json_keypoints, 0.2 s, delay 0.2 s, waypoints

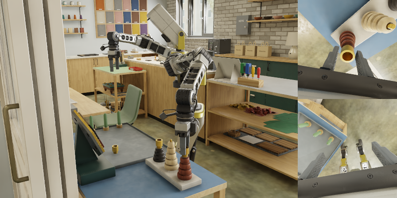R 465 -23 1183, 0 0 -100, 0 -100 0, 110. L -49 735 966, 0 0 -100, -18 -98 0, 40. Base. Camera -126 1788 1417, 19 -95 -23, -98 -19 -3
{"right": {"points": [464.9, -23.5, 1302.7, 464.9, 41.5, 1182.7, 464.9, -88.5, 1182.7]}, "left": {"points": [-48.9, 734.2, 1086.5, -54.1, 705.3, 966.3, -43.1, 764.3, 966.6]}, "base": [0.0, 0.0, 0.000]}

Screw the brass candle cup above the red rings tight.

{"right": {"points": [465.0, -23.4, 1302.7, 465.0, 41.6, 1182.7, 465.0, -88.4, 1182.7]}, "left": {"points": [-48.3, 734.8, 1086.4, -53.7, 713.4, 966.4, -42.8, 756.1, 966.4]}}
